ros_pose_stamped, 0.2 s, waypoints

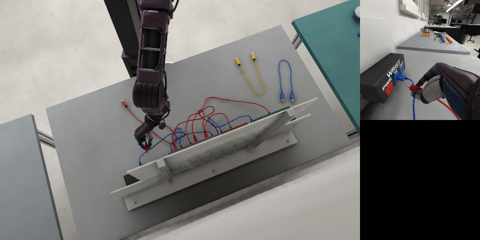R 31 -537 926, 22 -58 -78, -93 -36 0, 3, tips 15 27 104, 13 47 106, 5 38 52, -9 36 47, -18 35 43. Base. Camera 229 -749 2058, -6 30 -95, 99 15 -2
pose: {position: {x: 0.0307, y: -0.5369, z: 0.9263}, orientation: {x: 0.777, y: -0.535, z: 0.272, w: 0.188}}
gripper: {position: 0.0030}
thumb: {thumb_x: 0.0151, thumb_y: 0.0270, thumb_z: 0.1043}
index: {index_x: 0.0133, index_y: 0.0472, index_z: 0.1061}
middle: {middle_x: 0.0055, middle_y: 0.0379, middle_z: 0.0525}
ring: {ring_x: -0.0085, ring_y: 0.0363, ring_z: 0.0470}
little: {little_x: -0.0184, little_y: 0.0351, little_z: 0.0428}
base: {forward: 0.0000, left: 0.0000, turn_left: 0.000}

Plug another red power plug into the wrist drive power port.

pose: {position: {x: 0.0363, y: -0.5642, z: 0.9056}, orientation: {x: 0.815, y: -0.476, z: 0.285, w: 0.167}}
gripper: {position: 0.0000}
thumb: {thumb_x: 0.0171, thumb_y: 0.0510, thumb_z: 0.0943}
index: {index_x: 0.0183, index_y: 0.0232, index_z: 0.0941}
middle: {middle_x: 0.0055, middle_y: 0.0374, middle_z: 0.0528}
ring: {ring_x: -0.0086, ring_y: 0.0365, ring_z: 0.0469}
little: {little_x: -0.0181, little_y: 0.0351, little_z: 0.0427}
